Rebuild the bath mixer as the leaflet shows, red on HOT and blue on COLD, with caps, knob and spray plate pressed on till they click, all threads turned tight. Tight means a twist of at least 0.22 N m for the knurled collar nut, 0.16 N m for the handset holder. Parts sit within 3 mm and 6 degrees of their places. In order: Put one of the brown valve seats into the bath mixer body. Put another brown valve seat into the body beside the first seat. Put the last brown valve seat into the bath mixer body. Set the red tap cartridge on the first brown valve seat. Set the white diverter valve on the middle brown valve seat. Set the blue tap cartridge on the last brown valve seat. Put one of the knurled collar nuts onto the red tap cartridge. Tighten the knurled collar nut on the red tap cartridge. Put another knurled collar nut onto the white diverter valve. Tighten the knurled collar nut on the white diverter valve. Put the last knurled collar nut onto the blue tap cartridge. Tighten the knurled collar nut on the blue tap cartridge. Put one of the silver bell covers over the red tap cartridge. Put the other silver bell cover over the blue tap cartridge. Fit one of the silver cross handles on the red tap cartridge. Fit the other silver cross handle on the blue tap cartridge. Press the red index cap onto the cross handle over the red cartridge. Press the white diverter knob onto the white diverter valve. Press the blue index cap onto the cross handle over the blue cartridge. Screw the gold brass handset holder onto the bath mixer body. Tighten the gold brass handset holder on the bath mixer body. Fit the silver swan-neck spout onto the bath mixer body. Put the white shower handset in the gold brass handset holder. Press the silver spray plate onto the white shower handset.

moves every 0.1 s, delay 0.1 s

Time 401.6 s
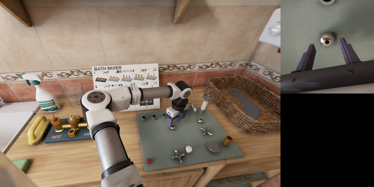C537 R546638360500600500583500556054e465568323 E528537

R500519499
R500513500
R500507500
hold
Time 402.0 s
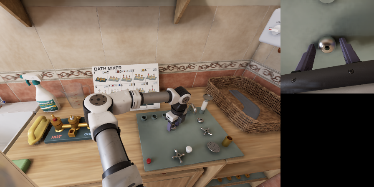C537 R546644360500600500583500556054e465571323 E528537

hold
R500500500500500500460
R500500500500500500460
R500500500500500500460
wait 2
R500500500500500500462
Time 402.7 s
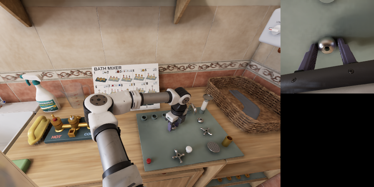C537 R546644360500600500583500556036e465571323 E528537

hold
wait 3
R499488500e497497498
R495476500e495491496
R481466500500499500500e484486489
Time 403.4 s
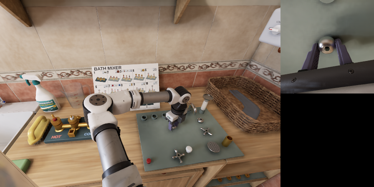C537 R545639360500600500583500556036e464569322 E528537

R467464499e473483481
R454468499500499500500e465484474
R449475498500499500500
R445482498499498500500
